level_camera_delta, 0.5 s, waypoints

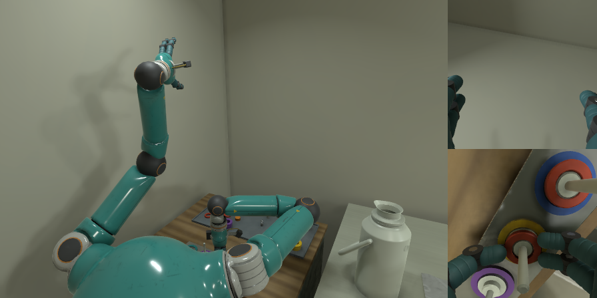R -46 727 831, -1 100 0, 7 0 -100, 30, tips 0 -25 129, 12 23 131, -12 23 131. L -162 25 951, 12 -8 99, 13 99 6, 126, tips 0 75 145, 12 -74 147, -12 -74 147. Base. Camera 756, -2 33 94, 100 5 0

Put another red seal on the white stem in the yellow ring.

R499507500499500500484t500515493i500488495m500487495 L500500501500500500500 B500500500
